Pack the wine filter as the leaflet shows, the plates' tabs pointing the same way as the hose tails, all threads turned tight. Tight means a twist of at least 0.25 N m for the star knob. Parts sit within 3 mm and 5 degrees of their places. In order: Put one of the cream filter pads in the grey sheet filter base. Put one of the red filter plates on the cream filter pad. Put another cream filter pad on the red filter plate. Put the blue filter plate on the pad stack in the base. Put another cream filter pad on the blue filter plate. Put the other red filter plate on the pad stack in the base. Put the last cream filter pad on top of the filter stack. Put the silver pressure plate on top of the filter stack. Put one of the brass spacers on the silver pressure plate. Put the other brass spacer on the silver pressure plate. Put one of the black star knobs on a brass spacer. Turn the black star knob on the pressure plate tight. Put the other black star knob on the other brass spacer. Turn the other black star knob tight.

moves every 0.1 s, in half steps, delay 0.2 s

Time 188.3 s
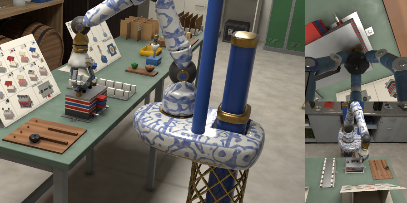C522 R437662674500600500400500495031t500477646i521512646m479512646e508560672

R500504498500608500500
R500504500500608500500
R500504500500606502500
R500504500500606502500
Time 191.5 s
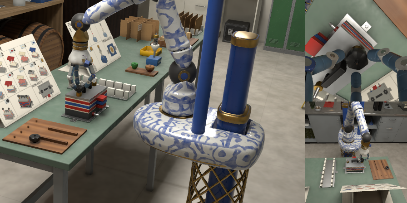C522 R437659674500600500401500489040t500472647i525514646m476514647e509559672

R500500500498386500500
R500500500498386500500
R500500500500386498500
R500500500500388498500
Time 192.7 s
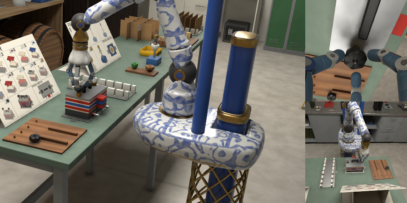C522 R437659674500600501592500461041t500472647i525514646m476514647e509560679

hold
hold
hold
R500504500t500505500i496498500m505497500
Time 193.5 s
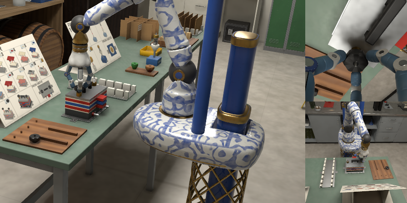C522 R437662674500600500594500465035t500474647i523513647m479512647e508560680

R500502502502538500500t500519492i481489490m518489490
R500502502500538500500i481490491m518488490
R502504500500544500500t500519491i480489489m520486488
R502502500500568500500t500521490i478487487m522484486
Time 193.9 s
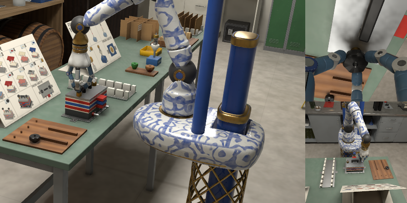C522 R437662674500600500580500440032t500475647i520512646m481513646e508560679

R502502500500592500500t500523489i476486486m524482484
R502502502500602500500
R502502502500604500500
R502502502500606500500i477485486m523481484
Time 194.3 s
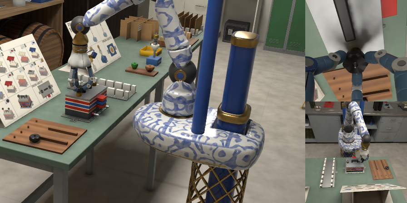C522 R437662673500600500528500404031t500475646i519512645m481513646e508560677

R504502502500606500500
R504502500500606500500e498500482
R504502500500606500500
R504502500500606500500
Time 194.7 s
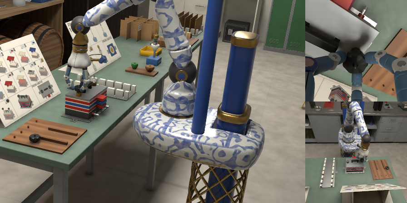C522 R437662674499600500450500414031t500475646i519512645m481513646e508560674

R504502500500604498500
R504502500500604498500
R506502500500606500500
R506502500500606500500t500522490i478484487m524480484
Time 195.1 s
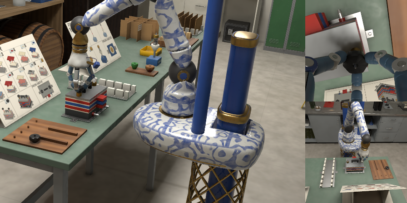C522 R437662674500600500403500477031t500475646i519512645m481513646e508560671

R504502500500606500500
R504502498500606500500
R504502498500604500500
R504502498500604500500
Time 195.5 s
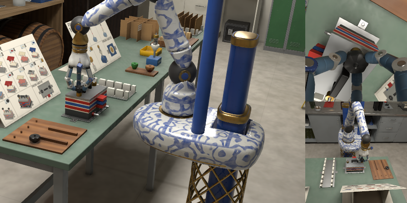C522 R437662674500600500416500555031t500476646i520512646m481513646e508560669

R504502498500606500500
R504502498500606500500
R504502498500604500500
R502502498500604500500i477484486m523479484
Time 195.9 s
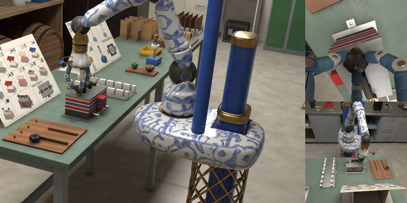C522 R437662674500600500482500598031t500475646i520512646m481512646e508560667

R502502498502606500500
R502502498502606500500
R500502498500598502500
R500502498500560500500
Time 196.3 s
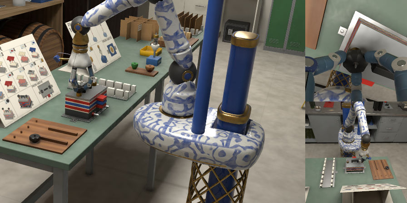C522 R437662674500600500559500581031t500475646i520511646m481512646e508560664

R500502498500520500500
hold
hold
R500500500t500512495i488492494m512490493
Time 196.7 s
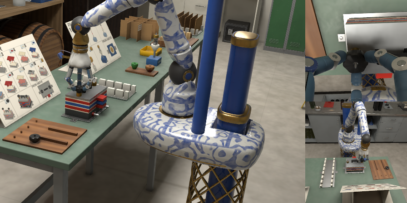C522 R438662674500600500578500562031t500475646i520511646m481511646e508560663

R500496500t500501500i499500500m501500500
R500488500t500499500i501500500m499500500
R500482498500492500500t500499500i501501500m499500500
R500484498500452500500t500499499i501501499m499500499
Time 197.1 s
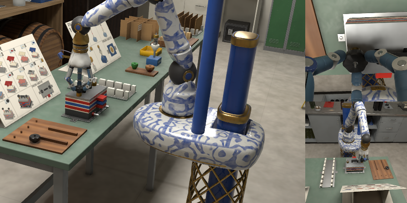C522 R438661674500600500578500562035t500473647i522512646m480513647e508560663

R500494500500408498500i502501500m497502500
R498500502500388498500t500499500i502502500m496502500
R500500500500386498500
R500500500500386500500
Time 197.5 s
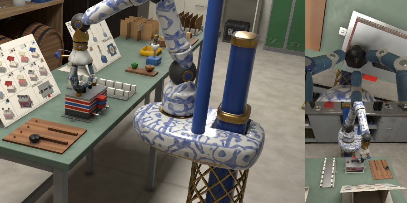C522 R437660674500600500530500595038t500472646i523513646m478514646e509560665

R500500500498386500500
R500500500498386498500
R500500500500386498500
R500500500500386498500
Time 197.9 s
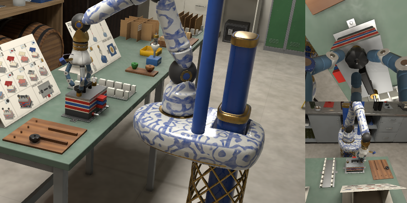C522 R437660674500600500445500584040t500472647i524514646m476514646e509559668

R500500500500386498500
R500500500500386500500e500500504
R500500500498386500500
R500500500500386498500
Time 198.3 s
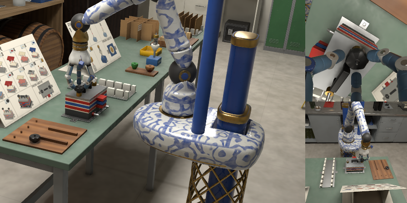C522 R437660674500600501401500511040t500472647i524514646m476514646e509559670

R500500500500384498500
R500500500500386498500
R500500500500386500500
R500500500500386500500
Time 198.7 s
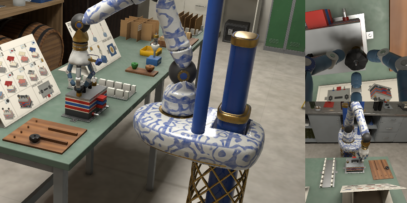C522 R437660674500600500429500430040t500472647i524514646m476514646e509559672

R500498500500386498500
R500500500500386498500
R500500500500386500500
R502500500498386500500
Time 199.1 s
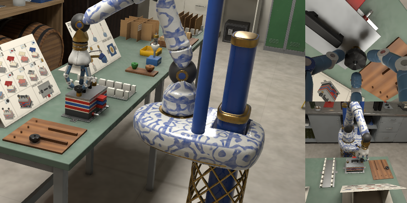C522 R437660674500600501509501400040t500472647i524514646m476514646e509559675

R502500500500386498500
R500500500500386498500
R500500500500396500500
R500504502500436500500
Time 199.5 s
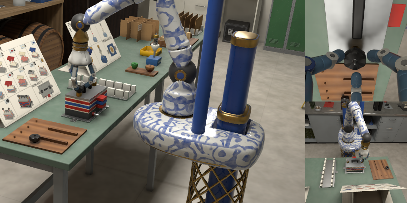C522 R437660673501600500583500444040t500472647i524514646m476514646e509560678

R500508500500478500500
R500508500
hold
hold
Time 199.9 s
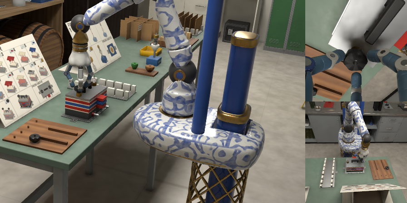C522 R437661674500600501596500470040t500472647i524514646m476514646e509560679

hold
R500502500t500505500i497498500m504498500
R500506500500502500500
R500506500500516500500t500499500i497498501m504498500
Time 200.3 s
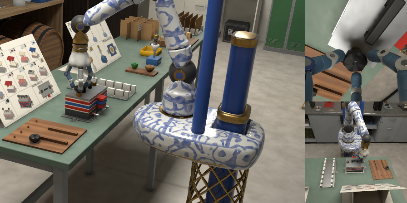C522 R437661674500600501595500470039t500472647i523514646m477514646e508560679

R502502498500532500500t500499499i497498500m499500500e500500490
R502500500500538500500t500509497i492495497m508494497
R500500500500538500500t500518493i484491491m517489491
R500502500500538500500t500520492i481490489m521488489
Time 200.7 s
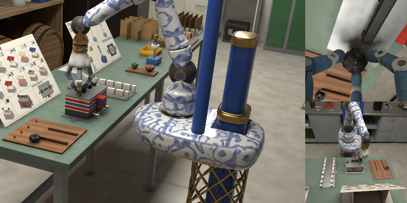C522 R438662674500600500588500452034t500473646i521511646m479512646e508560677

R500502500500542500500t500516494i484491492m517489491
R502502500500566500500t500516494i483491492
R502502500500592500500t500518492i481490489m519487489
R502502500500604500500t500520491i478488488m521485487
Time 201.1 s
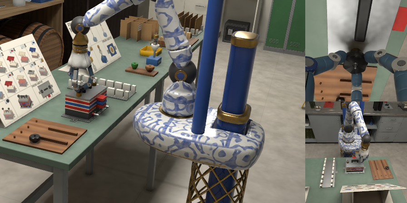C522 R437662674500600500563500422031t500475646i520511646m481512646e508560676

R502502500500606500500t500522490i477487486m524484485
R502502500500604500500
R502502502500604500500
R502502502500606500500
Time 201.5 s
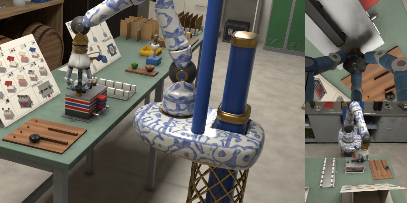C522 R437662674500600500488500401030t500476646i519511645m480512646e508560674

R504502500500606500500
R504502500500604500500
R504502500500604500500
R504502500500606500500
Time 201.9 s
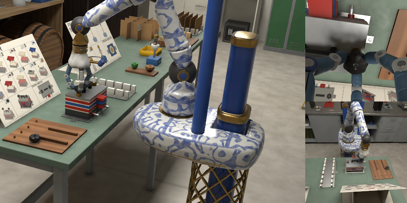C522 R437663674500600500420500440030t500477646i519512645m480513646e508560672

R504502500500606500500
R504502500500604500500
R502502500500604500500t500519491i477485486m523482485
R502502500500606500500
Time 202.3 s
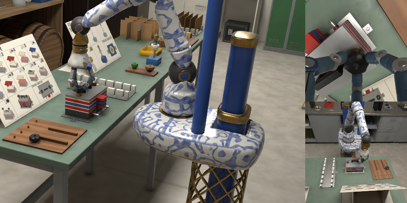C522 R437663674500600500401500517030t500477646i520513645m481513646e508560670

R504502500500606500500
R504502500500604500500e500500480
R504502500502604500500
R504502500502604500500
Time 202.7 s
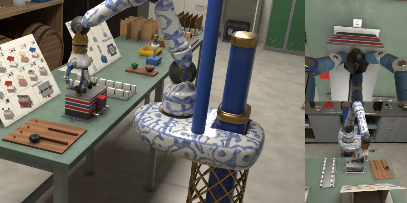C522 R437663674500600500445500583030t500477646i520512645m481513646e508560666

R504500500500604502500
R504500500500606502500
R502502500502606500500i475487485m522481485
R502502500502606500500
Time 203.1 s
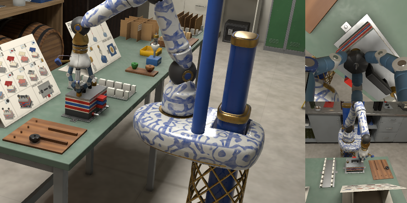C522 R437663674500600500522500598030t500476646i520511645m482513645e508560663

R502500500500598500500
R502500500500560500500
hold
hold
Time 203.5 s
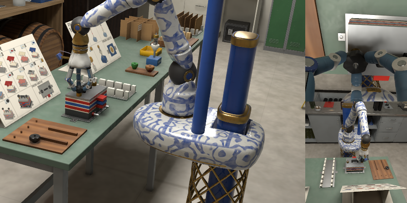C522 R437663674500600500578500563030t500476646i520512645m481512645e507561661

hold
Rt500511496i487493494m512491494
R502496500t500499500i499500500m501500500
R502488500i501500500m499500500
R500480500500492500500t500499500i501501500m499501500
R500484500500452500500t500499499i501501499m499501499
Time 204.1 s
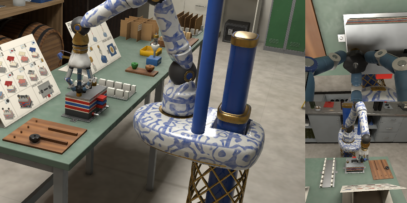C522 R437662674500600500578500562033t500474647i521512646m480512646e508561661

R500494500500408498500t500499500i501501500m498501500
R500500498500388498500t500499500i502501500m497501500
R500500500500386500500i502501501m497501501
R500500500500386500500t500499500i502501501
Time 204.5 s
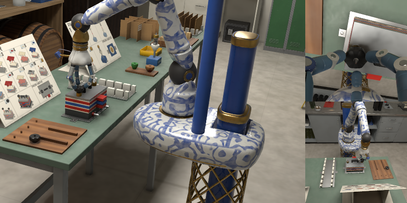C522 R437660674500600500540499591036t500473646i522513645m479513646e509560663

R500500500498386498500
R500500500498386498500m499500500
R500498500500386500500
R500498500500386500500i501500500
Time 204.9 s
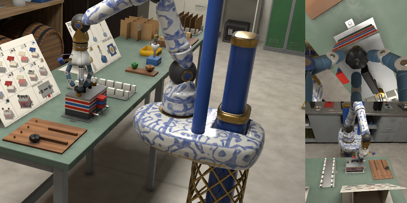C522 R437660674500600500455500589039t500472646i524514646m476514646e509560667

R500500500500386498500
R500500500500386498500
R500500500500386498500
R500500500500386498500
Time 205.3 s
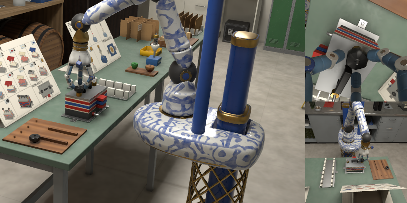C522 R437660674500600500402500522040t500472646i525514646m476514646e509559669

R500500500498386498500
R500500500498386498500
R500500500500386500500e500500502
R500500498500386500500
